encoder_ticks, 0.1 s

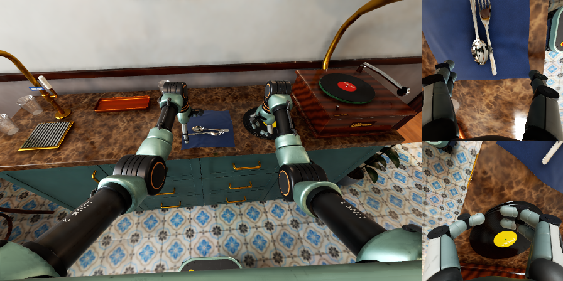R joints 44 2 64 3 -101 -31, 652 -243 972, 11 4 -99, 85 51 11, 24, tips 0 -21 129, 12 20 130, -12 20 130. L joints 51 -14 47 -4 -87 -2, 688 74 968, 18 -12 -98, -96 19 -20, 126, tips 0 75 145, 12 -74 147, -12 -74 146. Torso joints 804. Base. Camera 132 -4 1559, 62 -2 -78, -4 -100 0
2544,2066,2775,2088,898,1695,24,0,-21,129,12,20,130,-12,20,130,2630,1889,2581,2006,1055,2027,126,0,75,145,12,-74,147,-12,-74,146,804,0,0,2048

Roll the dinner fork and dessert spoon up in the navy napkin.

2544,2067,2775,2088,898,1695,44,0,-33,140,12,35,142,-12,35,142,2630,1889,2581,2006,1055,2027,126,0,75,145,12,-74,146,-12,-74,146,804,0,0,2048
